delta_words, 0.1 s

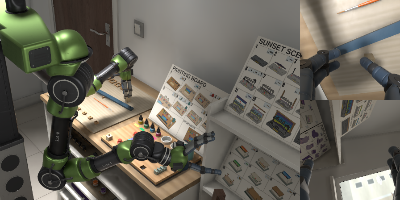R 219 822 1041, 96 -24 -10, -24 -97 3, 126, tips 0 -75 146, 12 74 147, -12 74 147. L -111 1046 1827, 3 100 -9, -31 10 95, 34, tips 0 26 146, 12 -25 146, -12 -25 147. Base. Camera 1952, 1 51 86, 100 -1 0

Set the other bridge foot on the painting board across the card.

R right 0 tipaway 0t500500500i500500500m500500500 L right 8 down 6 away 46 ccw 8 close 1t500500500i500500500m500500500 B500500500
